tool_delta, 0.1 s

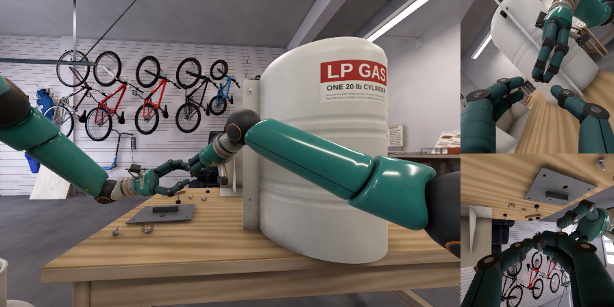R -90 53 480, -50 45 74, -83 -1 -56, 10, tips 0 -14 145, 12 14 146, -12 13 146. L -145 66 488, 97 -21 7, 21 72 -67, 40, tips 0 29 146, 12 -28 147, -12 -28 146. Base. Head 16 0. Camera 846, 0 0 100, 100 0 0

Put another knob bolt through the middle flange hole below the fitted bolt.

R500500500500500500490t500528484i500477488m500477488 L499500504500500500499t500499500i500500500m500500500 B500500500
